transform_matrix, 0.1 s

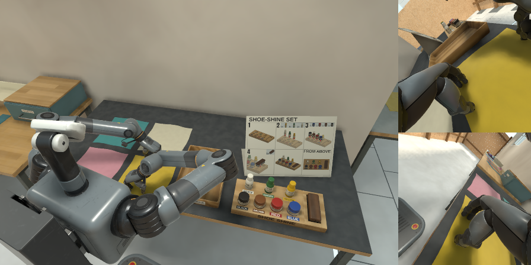R 310 71 19, 1 0 -100, -18 98 0, 50, tips 17 14 123, 27 80 125, 6 80 124, -13 40 67. L 509 106 17, -1 0 -100, -17 99 0, 50, tips 17 -14 124, 27 -80 125, 6 -80 125, -13 -41 66. Base. Camera -182 -542 994, 66 35 -66, 44 -90 -3
right matrix: -0.984 -0.176 0.008 0.310 -0.176 0.984 -0.003 0.071 -0.007 -0.005 -1.000 0.019; gripper: 0.050; thumb: 0.017 0.014 0.123; index: 0.027 0.080 0.125; middle: 0.006 0.080 0.124; ring: -0.013 0.040 0.067
left matrix: -0.986 -0.169 -0.011 0.509 -0.169 0.986 -0.001 0.106 0.011 0.001 -1.000 0.017; gripper: 0.050; thumb: 0.017 -0.014 0.124; index: 0.027 -0.080 0.125; middle: 0.006 -0.080 0.125; ring: -0.013 -0.041 0.066
base: 0.000 0.000 0.000

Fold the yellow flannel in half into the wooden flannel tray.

right matrix: -0.984 -0.175 0.009 0.310 -0.175 0.984 -0.003 0.071 -0.008 -0.004 -1.000 0.017; index: 0.026 0.080 0.125
left matrix: -0.986 -0.169 -0.010 0.509 -0.169 0.986 0.000 0.106 0.010 0.001 -1.000 0.015
